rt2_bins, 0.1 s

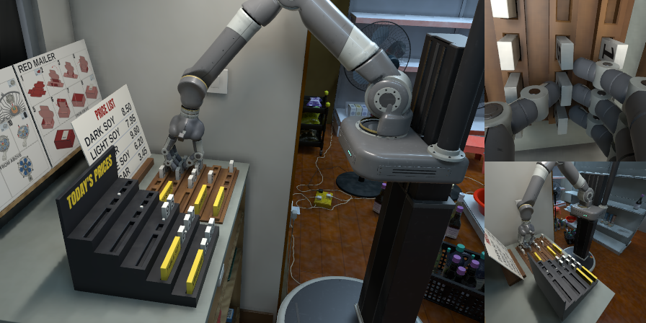R 667 -118 906, 17 -2 -98, 98 -13 17, 10, tips 0 -18 175, 30 16 178, 0 16 178, -30 16 178. Base. Camera 478 1088 1541, -1 -89 -46, -100 -1 4

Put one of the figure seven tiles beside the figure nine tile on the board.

0 128 128 131 128 128 128 242 128 128 128 128 128 128 128 128 128 128 128 128 128 128 128
